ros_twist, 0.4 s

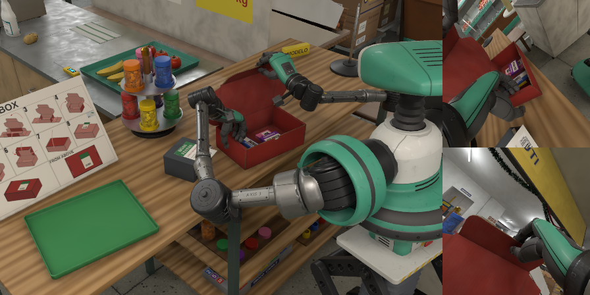R 590 -13 1176, 92 0 -40, 40 0 92, 0, tips 15 38 124, 21 50 125, 5 51 124, -12 52 122, -27 56 110. L 519 142 987, 1 -2 -100, -11 99 -2, 39, tips 15 -20 124, 21 -74 125, 4 -73 125, -12 -75 122, -27 -77 110. Base. Camera -465 850 1820, 68 -46 -58, -56 -83 -1

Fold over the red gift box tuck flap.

right_twist: {linear: {x: -0.044, y: 0.002, z: -0.050}, angular: {x: 0.00, y: -0.62, z: 0.01}}
right_gripper: {position: 0.000}
right_thumb: {thumb_x: 0.000, thumb_y: 0.000, thumb_z: 0.000}
right_index: {index_x: 0.000, index_y: -0.002, index_z: -0.001}
right_middle: {middle_x: 0.000, middle_y: 0.000, middle_z: 0.000}
right_ring: {ring_x: 0.000, ring_y: 0.000, ring_z: 0.000}
right_little: {little_x: 0.002, little_y: -0.002, little_z: -0.001}
left_twist: {linear: {x: 0.000, y: 0.000, z: 0.000}, angular: {x: 0.00, y: 0.00, z: 0.00}}
left_gripper: {position: 0.042}
left_thumb: {thumb_x: 0.000, thumb_y: 0.000, thumb_z: 0.000}
left_index: {index_x: 0.000, index_y: 0.000, index_z: 0.000}
left_middle: {middle_x: 0.000, middle_y: 0.000, middle_z: 0.000}
left_ring: {ring_x: 0.000, ring_y: 0.000, ring_z: 0.000}
left_little: {little_x: 0.000, little_y: 0.000, little_z: 0.000}
cmd_vel: {linear: {x: 0.000, y: 0.000}, angular: {z: 0.000}}
